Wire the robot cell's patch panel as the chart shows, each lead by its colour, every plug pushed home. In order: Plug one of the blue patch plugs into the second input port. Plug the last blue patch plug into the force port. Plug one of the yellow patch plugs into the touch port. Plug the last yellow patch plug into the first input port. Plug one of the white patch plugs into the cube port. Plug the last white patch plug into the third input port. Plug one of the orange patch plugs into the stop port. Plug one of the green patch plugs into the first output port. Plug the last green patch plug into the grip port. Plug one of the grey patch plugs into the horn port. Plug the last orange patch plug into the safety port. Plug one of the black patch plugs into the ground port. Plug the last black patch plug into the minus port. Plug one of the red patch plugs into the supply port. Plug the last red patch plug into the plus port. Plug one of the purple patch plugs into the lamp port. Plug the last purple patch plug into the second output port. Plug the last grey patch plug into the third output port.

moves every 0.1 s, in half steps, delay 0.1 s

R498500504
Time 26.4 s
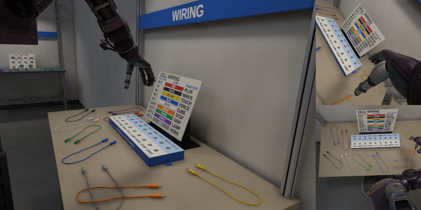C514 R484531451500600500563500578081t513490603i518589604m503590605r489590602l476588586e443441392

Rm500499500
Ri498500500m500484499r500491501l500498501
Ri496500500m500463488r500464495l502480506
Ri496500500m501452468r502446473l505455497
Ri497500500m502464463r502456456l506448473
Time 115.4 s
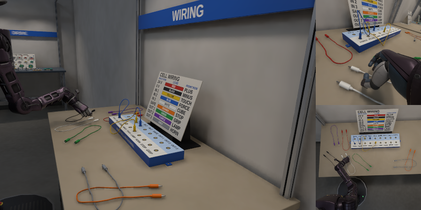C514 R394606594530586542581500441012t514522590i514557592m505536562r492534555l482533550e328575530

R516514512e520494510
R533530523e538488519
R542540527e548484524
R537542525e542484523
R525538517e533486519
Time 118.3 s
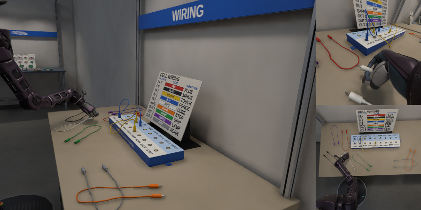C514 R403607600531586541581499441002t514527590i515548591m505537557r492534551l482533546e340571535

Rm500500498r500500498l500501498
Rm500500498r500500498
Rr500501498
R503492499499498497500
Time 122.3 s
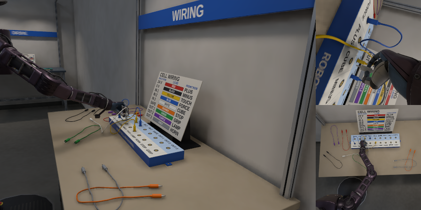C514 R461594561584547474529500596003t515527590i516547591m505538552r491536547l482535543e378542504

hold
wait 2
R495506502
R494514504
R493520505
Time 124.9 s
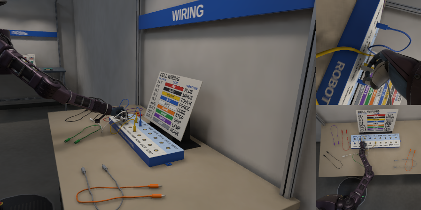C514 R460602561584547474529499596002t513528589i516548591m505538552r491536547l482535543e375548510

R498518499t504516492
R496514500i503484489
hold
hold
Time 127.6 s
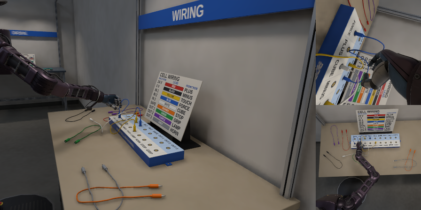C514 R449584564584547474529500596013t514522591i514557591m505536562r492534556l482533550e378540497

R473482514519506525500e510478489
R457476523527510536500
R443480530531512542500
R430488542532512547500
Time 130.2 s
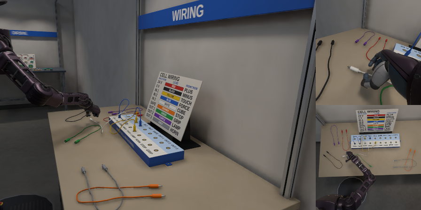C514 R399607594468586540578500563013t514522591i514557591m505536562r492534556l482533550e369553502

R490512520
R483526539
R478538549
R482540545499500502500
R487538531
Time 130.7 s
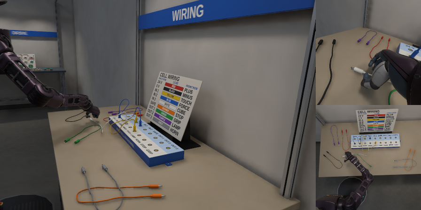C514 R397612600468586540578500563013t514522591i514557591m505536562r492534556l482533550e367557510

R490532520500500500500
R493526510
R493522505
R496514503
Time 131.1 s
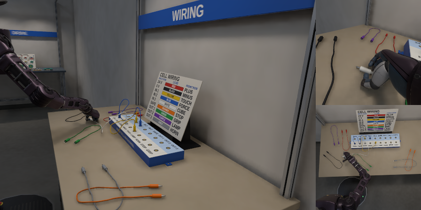C514 R395618604467586540578500563013t514522591i514557591m505536562r492534556l482533550e365558514

hold
hold
Rt500504501i500496501
hold
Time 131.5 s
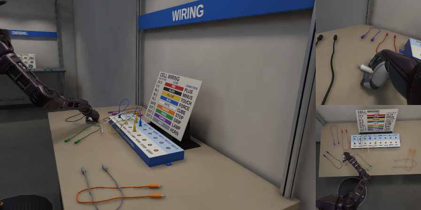C514 R395618604467586540578500563012t515522590i514557591m505536562r492534556l482533550e365558514

Rt500504500i501496500
Rt499503500i500495500
Ri500495500
Rt499502500
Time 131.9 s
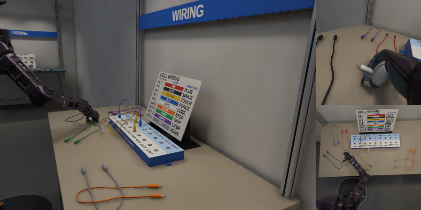C514 R395618604467586540578500563006t515526590i515552591m505536562r492534556l482533550e365558514

Rt499497500i501495500
hold
R496500500t500505498i501495498m500500499r500500499l500500499
R496488500t501513495i502490494m500500498r500500498l501500498
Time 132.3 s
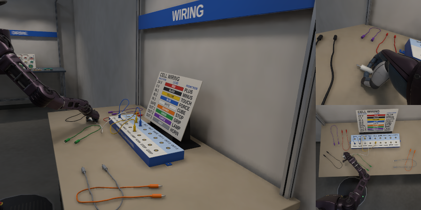C514 R395618604467586540578500563005t515524590i516547591m505536562r492533556l482533550e365558514

R496472500t502520490i503485489m500500497r500500497
R499452502t501515493i502487492m500500497l501501498
R497444501t501510496i500491495m500500497r500500498l501500498
R497444501t501508497i501492496m500500497r500500498e516484481
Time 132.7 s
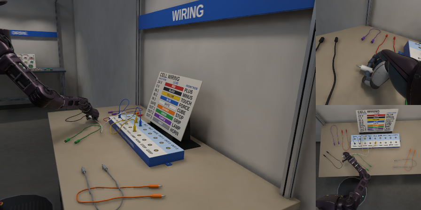C514 R395613604467586540578500563001t514528590i516547591m505537559r492533553l483533548e366558511

R497458501r500500498l500500498
R499476502t501510495i501490494m500500497r500500498l500500498
Rr500500498
Rt501509496i499492495m500500498r500500498l500500498
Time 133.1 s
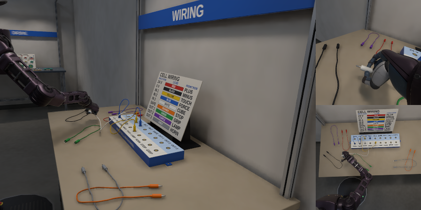C514 R395606604467586540578500563002t514528590i519547591m505537555r492533551l482533546e368556510

Ri497492496m500501498r500500498
R498498499r500501498l500501499
R497472492504494491500
R496438485509486482500
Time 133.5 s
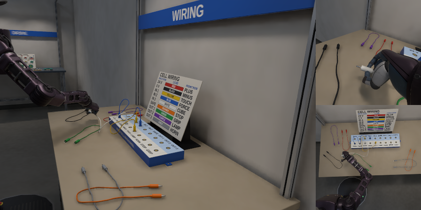C514 R395605604467586540578500563002t514528590i515548592m505537553r492534548l482533544e368555509

R493414474512478470500
R489410463514474467500t502511495i502489494r500501499l500501499
R481418453516470463500t503513494i503487492
R476428446516470463500t503515493i503486491
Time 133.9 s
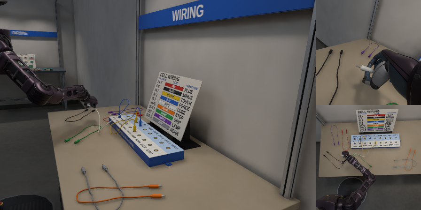C514 R394590598478587543566481572002t514528590i516547592m505538553r492535548l482534543e370550496

R470444438517470461500t503516491i503485489r499501499
R468458433517470461500t503518490i504483488
R466472428517470461500t503519489
R466482425517470461500r500501500
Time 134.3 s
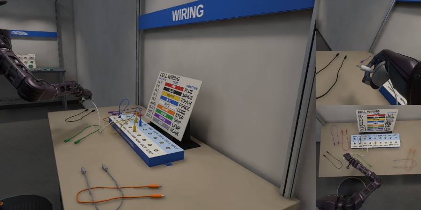C514 R389580586492587549543459580002t514528590i515547591m505538553r491536547l482535543e369541480

R464490424515470461500
R466496425515470461500
R473498429513470460500
R478500431513470460500
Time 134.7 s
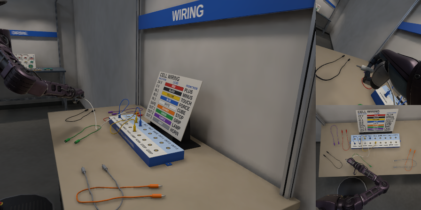C514 R384578572503582558515443581001t513529590i515547591m505538553r491536547l482535543e368528468

R485498439513468460500
R492498449511468459500
R500496460511466459500
R507496472511466461500
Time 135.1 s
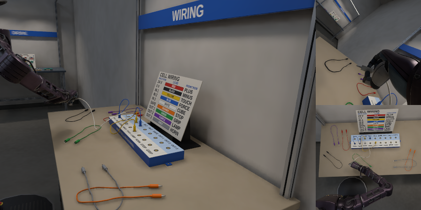C514 R382577561513574566482436575001t513529590i515547591m505538553r491536547l482535543e368520464

R511494487509470464500
R513494497508474470500
R509496504505484480500t503515492i503485491m500500499
Rt502510495i502489494r500500499l500501499
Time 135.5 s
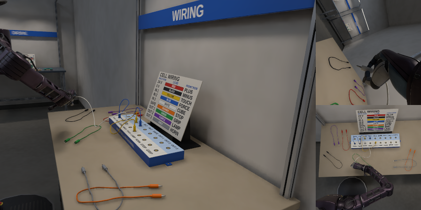C514 R384576559515567573455439565001t513529590i515547591m505538553r491536547l482535543e370519465

R499500502501498498500t502508496i502491495
hold
hold
hold
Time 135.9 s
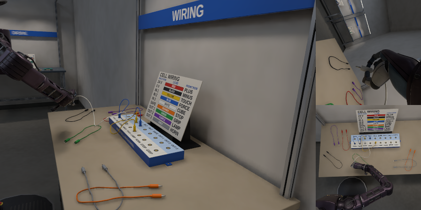C514 R384576559515566574452439564002t514528590i518547592m505538552r492536546l481536542e370519465

B501499500
B504495500
B509488500
B515480500
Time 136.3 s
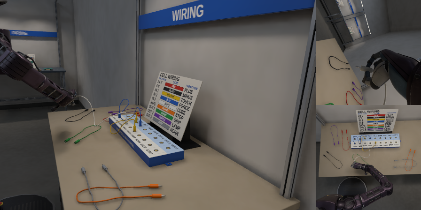C514 R385575558515566574452439564002t514528590i518547592m505538552r492536546l481536542e372519464

B522473500
B528466499
B532460499
B536454500
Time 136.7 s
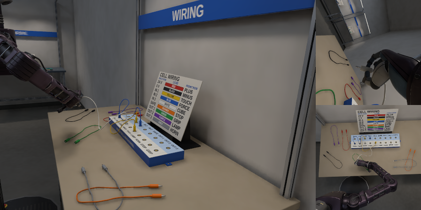C514 R399576552515566574453439564002t514528590i518547592m505538552r492536546l481536542e387519457

Rt503509496r500500501l500499501 B539450500
B543446499
B545444499
B546442500
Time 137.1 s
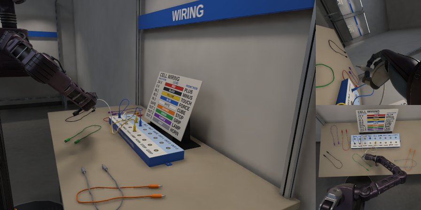C514 R424576540515566574453439564002t515528590i518547592m505538552r492536547l481535543e412519446

B545443500
B544444499
B543445499
B541448500
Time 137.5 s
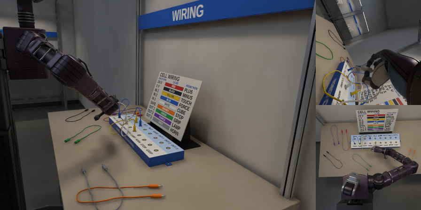C514 R451576528515566574453439564002t515528590i518547592m505538552r492536547l481535543e439519433

B538453500
B534457499
B529463499
B523471500
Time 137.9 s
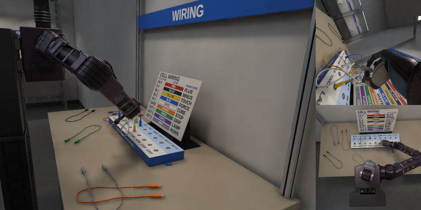C514 R473576518515566574453439564002t515528590i518547592m505538552r492536547l481535543e460519424

B518478500
B512485500
R496498503 B506493500
hold
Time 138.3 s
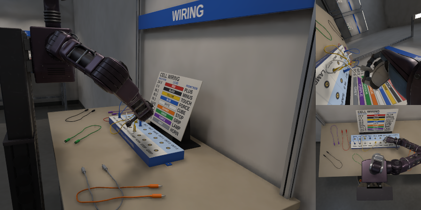C514 R483576513515566574453439564002t515528590i518547592m505538552r492536547l481535543e468519420

hold
hold
hold
Rt503509497
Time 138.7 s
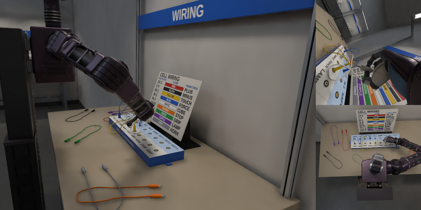C514 R482575514516566574453439564002t515528590i518547592m505538552r492536547l481535543e468519420

hold
hold
hold
R507496512504488487500
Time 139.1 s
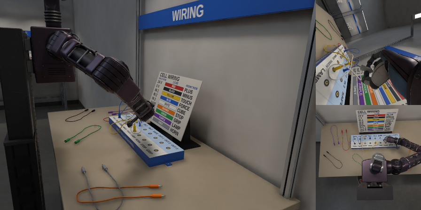C514 R483576513516566574453439564003t516528591i518547592m505538552r492536547l481535543e468519420

R519494525508476475500
R531492546512466466500
R535494560511464463500
R534496572511462463500
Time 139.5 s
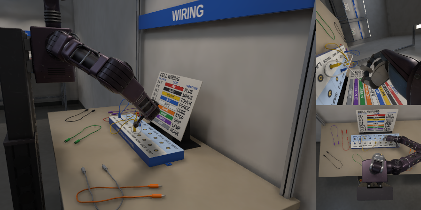C514 R487574519513559580434445552003t516527591i518547592m505538552r492536547l481535543e474522429

R529502577510462462500
R522514578508464461500
R514526576506466461500
R501540565504466460500
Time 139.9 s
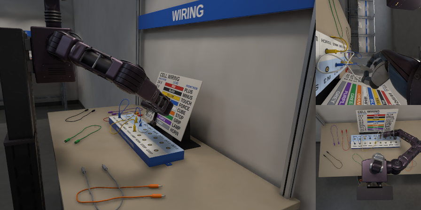C514 R492576533507551586413461529003t516527591i518547592m505538552r492536547l481535543e481526446

R489552555503468457500t502512494i500489493
R478560540502474459500t502514493i500487492
R472562526501480462500t502515492i501486491
R471556514500484469500t502517491i503485490
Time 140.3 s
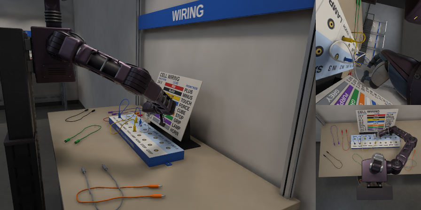C514 R490585543502547588402486510002t517528590i515547592m505538552r492536547l481535543e483530458

R473546505499488475500t502518489i504484488
R481528502t502517490i503484489
Rt501512494i502488493r500500499
Rt500508497i502492496
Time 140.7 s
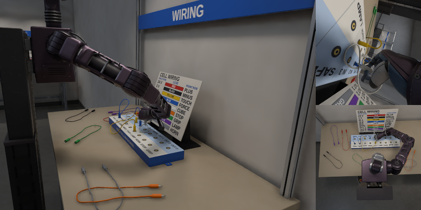C514 R486593544503547588400500503002t517529590i515547592m505538552r492536547l481535543e482532460

R497498501500500500500
Ri501491495
Rt500509496i500490494
hold
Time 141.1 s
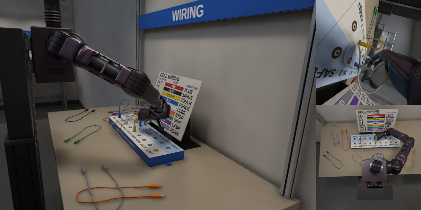C514 R486593544503547588400500503002t517528591i516548592m505538552r492536546l481535543e482532460

hold
R499510502
R499518502
R496522503
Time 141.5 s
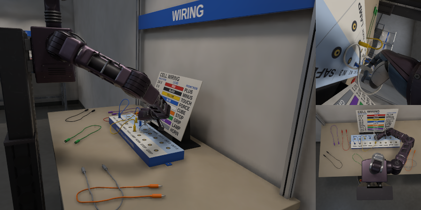C514 R486594544503547588400500503002t516528591i515548592m505538552r492536546l481535543e481534460

R496518503
R497514501
R497512501e500502509
R499508502
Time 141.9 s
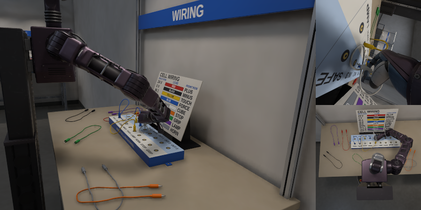C514 R486598544503547588400499503002t516528591i515548592m505538552r492536546l481535543e481535462

R499506502
Rt499509496
R498504499
hold
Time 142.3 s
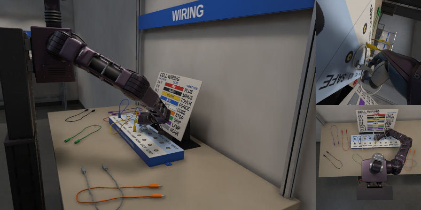C514 R486599545503547588400500503002t516528591i515548592m505538552r492536546l481535543e481535463

R497502501
hold
hold
hold
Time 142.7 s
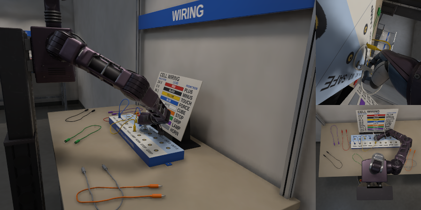C514 R486599545503547588400500503002t515528590i515548592m505538552r492536546l481535543e481536463

R499502497
R498506495
R498510495
R497514496t500511495i502489493
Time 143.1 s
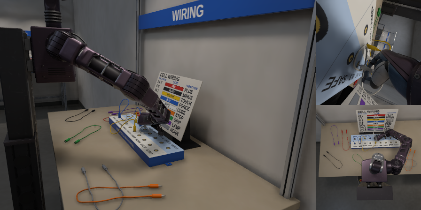C514 R486600544503547588400500503002t515528590i515548592m505538552r492536546l481535543e481536463

R498516499t501513493i503487491
R499516502t501514492i502485490
R502520501t503517491i501484490
R502520501t504518490i503483489
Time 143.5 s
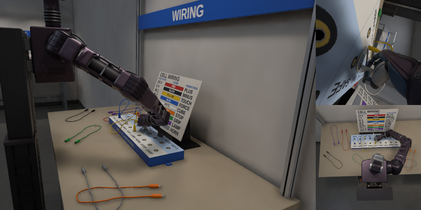C514 R485602544503547588400500503002t513528590i516547591m505538552r492536546l481535543e480538464

R500518500t504519489i503482488
Ri504482488
hold
hold
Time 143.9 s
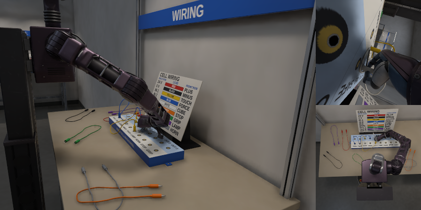C514 R486603543503547588400499503001t512529590i515547591m505538552r492536546l481535543e479538464

hold
R500504500
R500498500
R500496500
R500496500
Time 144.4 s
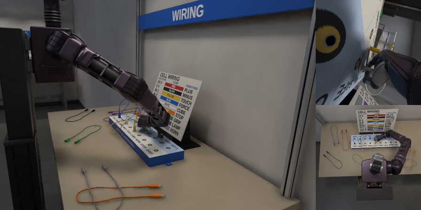C514 R486602543503547588400499503001t513529590i515547591m505538552r492536546l481535543e480538463

Rt503513493i503488492m500500503r500499501l501500501
R500498500t501502498i500500498m500499505r500499503l501500503
R498488486t500494501i499509500m500498507r500497506l501498505
R497476470t500492501i499510500m500500504r500499507l501498506
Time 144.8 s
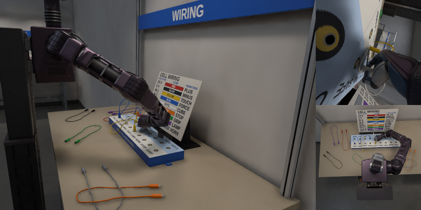C514 R486602543503547588400500503004t514527590i515550591m505536557r492534549l482534545e480537462

R496454458t500492502i499509501m500500502
R496438458t500497500i500504500m500501504
R496424462i500501500r500500502l500500501
R495424469i500499500m500500503
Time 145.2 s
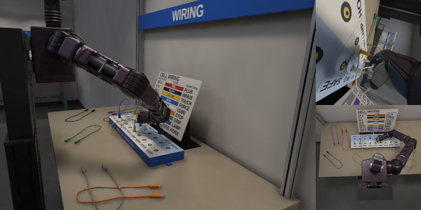C514 R486592535503547588400500504014t514521591i514558591m505537561r492534555l482533550e481529451

R496446480
hold
hold
hold
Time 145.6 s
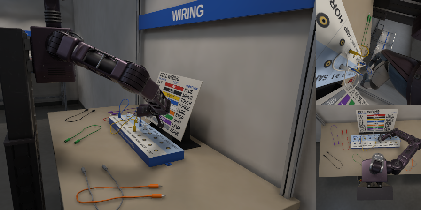C514 R485585532503547588400500503013t514521591i514558592m505536562r492534556l482533550e481525446

hold
hold
R498494499497518501500i500499500
R498490495496538504500t500501500
R500488487491554509500
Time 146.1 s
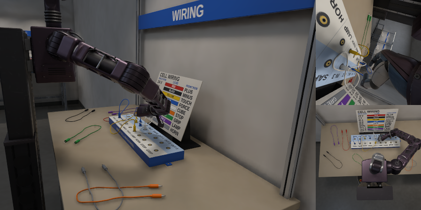C514 R486584532508548587400499510013t514521591i514557592m505536562r492534556l482533550e480524443

R499490479488560514500
R502492474488562519500
R502496470489562522500
R503500462491562527500
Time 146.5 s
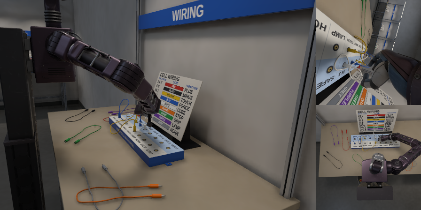C514 R487583528535556575412492547012t514522591i514557592m505536562r492534556l482533550e475522432

R506502456493562528500
R506504452494562530500
R507506450496558531500
R505508449500556531500
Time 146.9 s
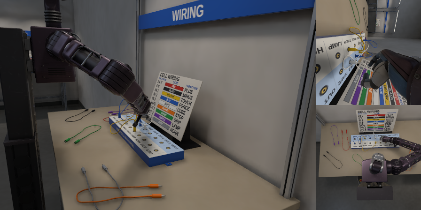C514 R489584518550568554440481578012t514522591i514557592m505536562r492534556l482533550e468523422

R507510450503552530500
R507508450505550527500
R508508453505548527500
R507508450507550526500
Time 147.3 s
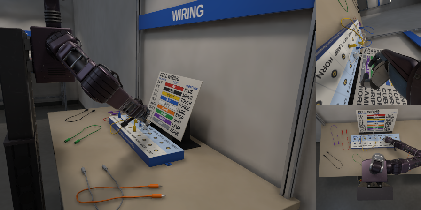C514 R490586508551577538475471592012t514522591i514557592m505536562r492534556l482533550e456528413

R510508449509550527500
R510508447512552526500
R511508445513554524500
R510508443514558525500
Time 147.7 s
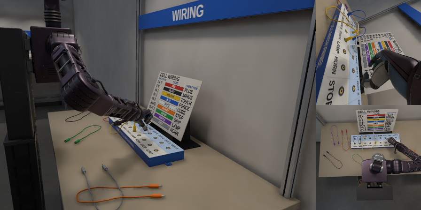C514 R492588497547584527512464592012t514522591i514557592m505536562r492534556l482533550e444533408

R509508440516560526500
R510506438517562524500
R510504438518562522500
R510504438519564520500
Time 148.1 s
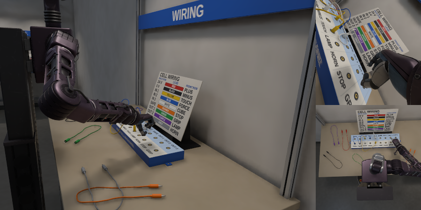C514 R494589485541589519551460576012t514522591i514557592m505536562r492534556l482533550e429539406

R510502438522564520500
R509502437522564518500
R508500435523562516500
R507498432525562517500
